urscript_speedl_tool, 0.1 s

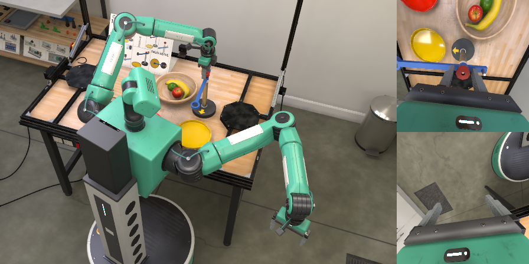R 381 1399 730, 0 100 0, -84 0 55, 110. L 85 1328 1548, 0 100 0, 39 0 92, 43. Base. Camera 1584, 3 75 66, 100 -4 0

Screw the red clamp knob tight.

speedl(in_tool([0.000, 0.000, 0.000, 0.00, 0.00, 0.00]), a=5) # right
rq_move(0) # right
speedl(in_tool([-0.004, -0.004, -0.009, 0.00, 0.00, 0.00]), a=5) # left
rq_move(173) # left
set_base([0.000, 0.000, 0.00])
